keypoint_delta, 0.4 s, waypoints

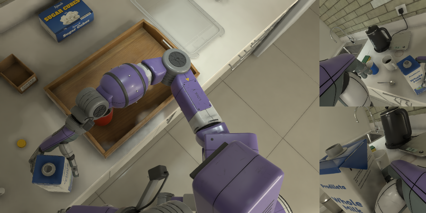R -146 856 122, 8 57 -82, -100 5 -6, 91, tips 15 -6 124, 21 100 125, 4 100 125, -12 100 122. L -29 600 2, 0 100 0, 100 0 0, 96, tips 15 12 123, 21 -106 124, 4 -106 125, -13 -107 122. Camera 1868, 16 92 37, 99 -17 0

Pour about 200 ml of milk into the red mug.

R500501498490502500511500501t500505500i500495500m500495500r500495500 L500500500
